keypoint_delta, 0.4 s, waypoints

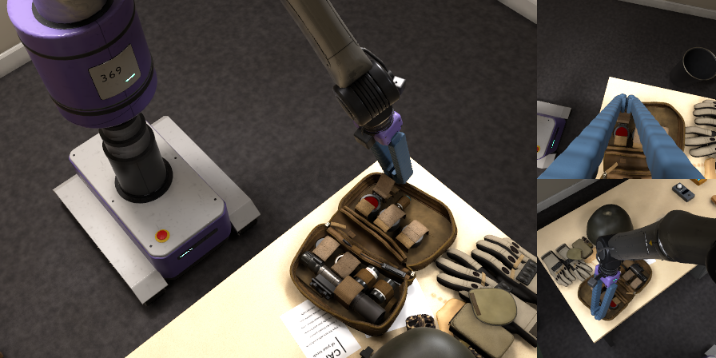R 193 1260 847, 23 94 25, 71 1 -70, 0. Camera 1338, -6 83 55, 100 8 0

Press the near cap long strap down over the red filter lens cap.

R469489470506493513513494507
